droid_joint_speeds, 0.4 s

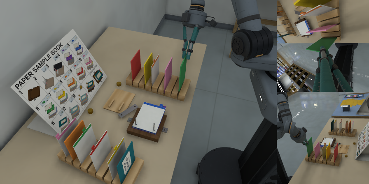R joints 4 60 36 106 -2 83 -115, 408 -169 187, 10 59 -80, 26 -79 -55, 10. Torso joints 851. Base. Camera 514 709 832, 9 -69 -72, -99 -13 0

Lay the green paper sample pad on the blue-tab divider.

[0.12, -0.13, 0.05, -0.05, 0.00, 0.52, 0.36, 1.00, 0.000, 0.000, 0.000, 0.000]
